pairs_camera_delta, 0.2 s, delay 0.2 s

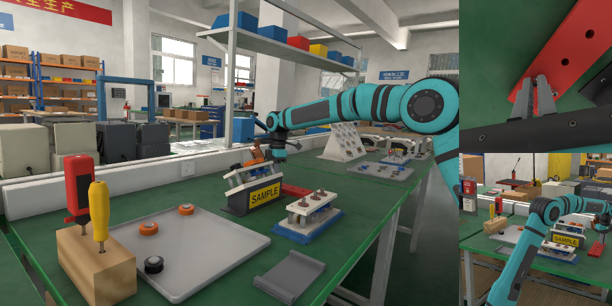R 185 98 1114, -4 98 19, 14 19 -97, 8. Camera 340, 4 -98 -19

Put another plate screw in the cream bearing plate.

position x=+9 y=-66 z=-26 rotation rx=+0.1 ry=+0.0 rz=+0.0 grip=-8
